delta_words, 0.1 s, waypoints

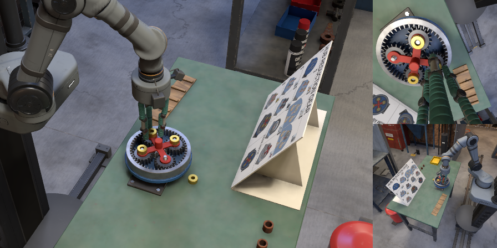R -61 1041 1047, 0 100 0, -98 0 18, 34. Base. Camera 1135, 2 70 72, 100 -3 0

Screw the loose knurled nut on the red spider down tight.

R right 0 ccw 30 B500501500
